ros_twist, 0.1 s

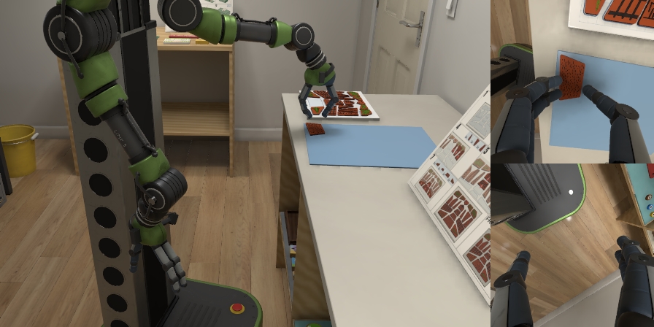R 57 -219 650, 12 -9 -99, 94 -32 14, 126, tips 0 -75 146, 12 74 147, -12 74 147. L 333 364 878, 0 0 -100, 96 29 0, 30, tips 0 24 145, 12 -23 147, -12 -23 147. Base. Camera 477 -991 1347, -24 87 -43, 96 27 1

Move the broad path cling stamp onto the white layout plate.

right_twist: {linear: {x: 0.000, y: 0.000, z: 0.000}, angular: {x: 0.00, y: 0.00, z: 0.00}}
right_gripper: {position: 0.126}
right_thumb: {thumb_x: 0.000, thumb_y: 0.000, thumb_z: 0.000}
right_index: {index_x: 0.000, index_y: 0.000, index_z: 0.000}
right_middle: {middle_x: 0.000, middle_y: 0.000, middle_z: 0.000}
left_twist: {linear: {x: -0.002, y: -0.004, z: -0.018}, angular: {x: 0.00, y: 0.00, z: 0.00}}
left_gripper: {position: 0.030}
left_thumb: {thumb_x: 0.000, thumb_y: 0.000, thumb_z: 0.000}
left_index: {index_x: 0.000, index_y: 0.000, index_z: 0.000}
left_middle: {middle_x: 0.000, middle_y: 0.000, middle_z: 0.000}
cmd_vel: {linear: {x: 0.000, y: 0.000}, angular: {z: 0.00}}
